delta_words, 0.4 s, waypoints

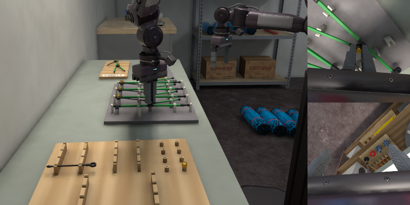R 295 331 1404, 0 100 0, -63 0 -78, 110. L -13 357 995, 0 100 0, -74 0 -67, 10. Base. Camera 412, 0 35 94, 100 0 0

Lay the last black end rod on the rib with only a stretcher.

R right 0 tipaway 0 L up 2 cw 1 open 15 B500500500
